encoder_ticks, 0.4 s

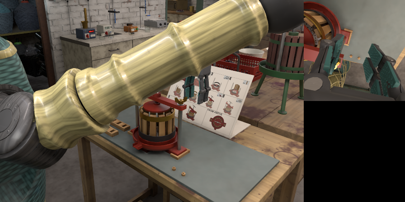R joints 137 48 41 109 -65 -72 56, 694 -297 260, 0 1 -100, -21 -98 0, 50. Torso joints 632. Base. Camera -211 -692 652, 77 50 -39, 55 -84 0
3602,2598,2518,3291,1313,1229,2683,50,632,0,0,2048

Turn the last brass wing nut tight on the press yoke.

3660,2658,2493,3392,1285,1218,2728,50,632,0,0,2048
